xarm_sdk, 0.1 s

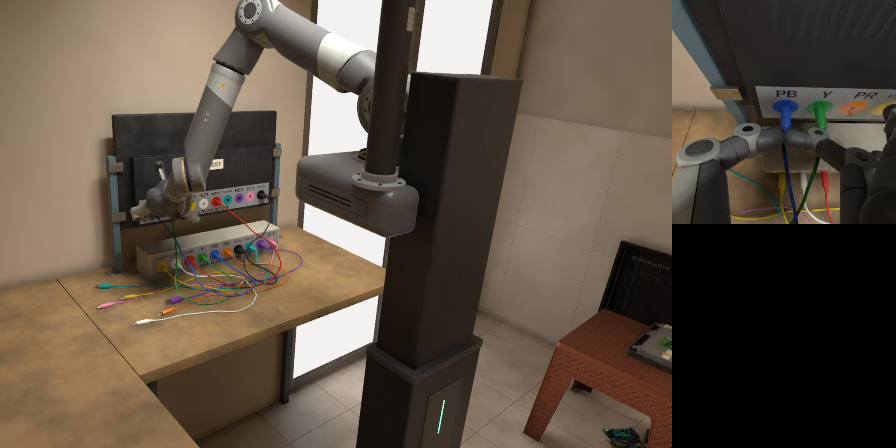R 707 212 178, 79 -1 -62, -2 -100 0, 0, tips 0 -12 155, 30 114 165, 0 9 157, -30 117 164. Base. Camera -623 775 675, 69 -65 -33, -66 -74 8
arm.set_servo_cartesian([707.1, 212.2, 178.2, 179.9, -51.8, -0.8])
arm.set_gripper_position(0)
arm.move_thumb(0.0, -12.4, 155.2)
arm.move_index(30.3, 114.4, 164.8)
arm.move_middle(0.0, 8.7, 157.4)
arm.move_ring(-30.3, 117.1, 163.6)
base.move(0.0, 0.0, 0.0)

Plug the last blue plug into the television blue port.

arm.set_servo_cartesian([720.8, 208.4, 179.1, 179.8, -52.2, -0.9])
arm.move_thumb(0.0, -10.3, 156.3)
arm.move_index(30.3, 116.8, 163.5)
arm.move_middle(0.0, 4.4, 157.2)
arm.move_ring(-30.3, 120.1, 160.9)
base.move(-0.1, 0.0, 0.0)
